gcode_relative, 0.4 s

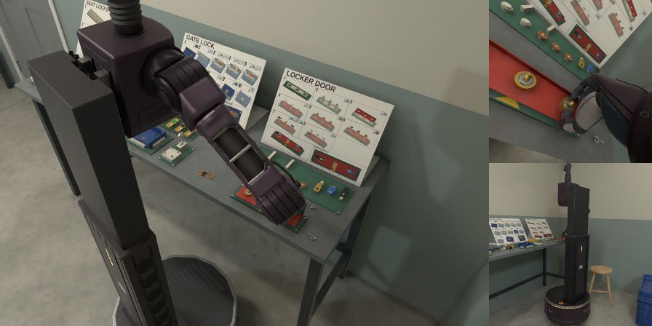R 336 -275 824, 0 0 -100, 100 6 0, 13, tips 14 21 90, 14 57 92, 6 36 58, -8 35 52, -18 33 47. Base. Camera -311 -772 1803, 49 54 -68, 74 -67 0

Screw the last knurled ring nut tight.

G91 G1 X0.7 Y2.3 Z0.4 A-0.1 B0.0 C43.7 S17.2
M100 (thumb) -0.1 -3.2 0.3
M100 (index) 0.1 2.9 0.1
M100 (middle) 0.0 0.0 1.0
M100 (ring) 0.0 -0.1 1.5
M100 (little) -0.1 0.0 1.1
